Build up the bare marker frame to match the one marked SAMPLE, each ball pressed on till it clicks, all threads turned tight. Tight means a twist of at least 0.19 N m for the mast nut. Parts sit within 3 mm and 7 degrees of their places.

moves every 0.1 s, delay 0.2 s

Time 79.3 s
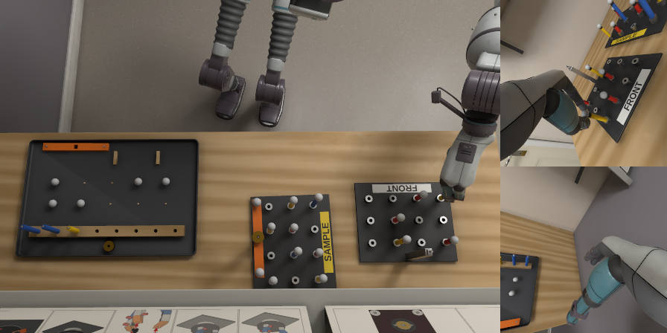C575 R335711323500600500454500411119t521486652i530630654m506630655e325729433 L616762306531590471542514589006t519460653i524423655m509444578e661745443

L484465500500501500500t501504500i499497500m499499509e502495479
L470463499m499499509e503489469
L457467499500501500500m500500503e502485462
L449474499500501500500m500500503e501484458
L444480499500501499500m500500503e500481454
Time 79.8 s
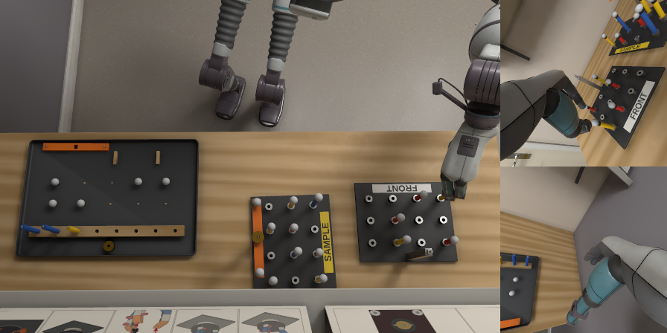C575 R335711323500600500454500411119t521486652i530630654m506630655e325729433 L611750306531590470543515589015t521466653i523417655m508445587e662744436

L443485499501502499500m500500503e498480451
L442489499m500500502e496478450
L442491499500502500500m500500502e492479448
L442493499500502500500
L442494499500502500500
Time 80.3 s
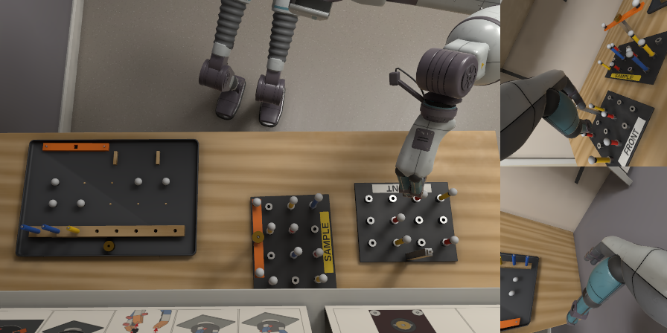C575 R335711323500600500454500411119t521486652i530630654m506630655e325729433 L583740305530590470545514588015t521466653i523417655m509445591e662734412

L441495499501503500500
L442496499
L442496499500502500500e472474443
L441498500500503500500e467473444
L441498500500503499500e464472445
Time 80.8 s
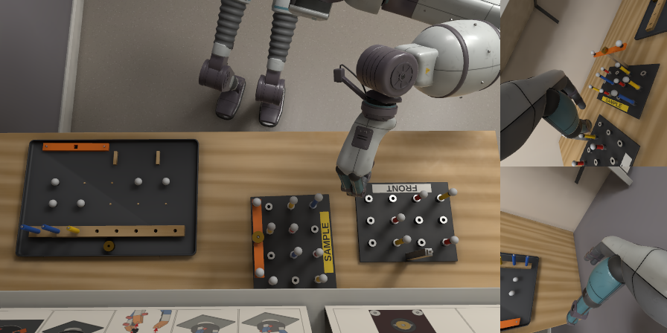C575 R335711323500600500454500411119t521486652i530630654m506630655e325729433 L553737305529591469549514586015t521466653i523417655m509445592e654723383

L442499499500503499500
L442499499500503500500
L442500499500503500500
L441500499500503500500e450478455
L441500499500503500500
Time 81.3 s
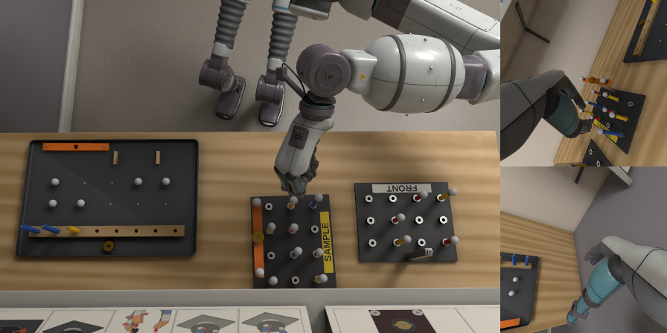C575 R335711323500600500454500411119t521486652i530630654m506630655e325729433 L522736304529590468553513584015t521466653i523417655m509445592e635709354

L441500499
L442501500500503500500e445486465
L442502500500503500500e445487469
L442503499500503500500e444487473
L442504499500503500500e443490476
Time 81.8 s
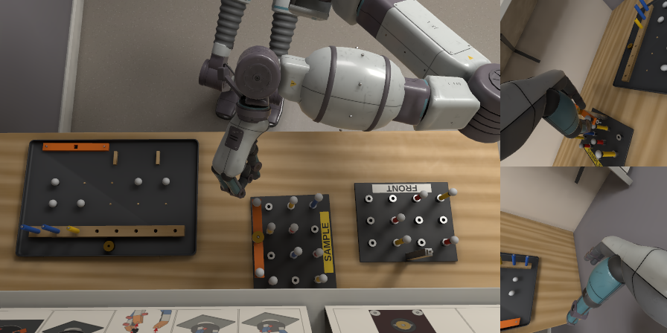C575 R335711323500600500454500411119t521486652i530630654m506630655e325729433 L492736304528590468556512582015t521466653i523417655m509445592e607700332

L442503499499503500500e444492479
L442505499499503500500e444494482
L442505499e443495485
L442506499500502501500e443498488
L442507499500503501500e445502490
